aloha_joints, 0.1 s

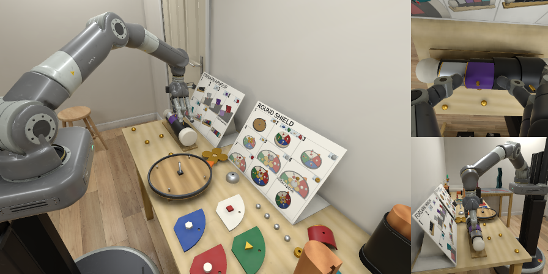R joints -57 62 -17 59 -2 76 98, 513 535 120, -7 -2 -100, 18 -98 1, 62, tips 0 -43 169, 30 116 165, 0 43 174, -30 119 161. Torso joints 780. Base. Camera 330 -549 657, 25 81 -53, 96 -30 0
[-0.997, 1.081, -0.293, 1.035, -0.043, 1.328, 1.712, 0.41, 0.000, -0.043, 0.169, 0.030, 0.116, 0.165, 0.000, 0.043, 0.174, -0.030, 0.119, 0.161, 0.780, 0.000, 0.000, 0.000]

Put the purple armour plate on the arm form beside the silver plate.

[-0.999, 1.064, -0.295, 1.040, -0.051, 1.342, 1.707, 0.45, 0.000, -0.042, 0.168, 0.030, 0.116, 0.165, 0.000, 0.049, 0.175, -0.030, 0.119, 0.161, 0.780, 0.000, 0.000, 0.000]
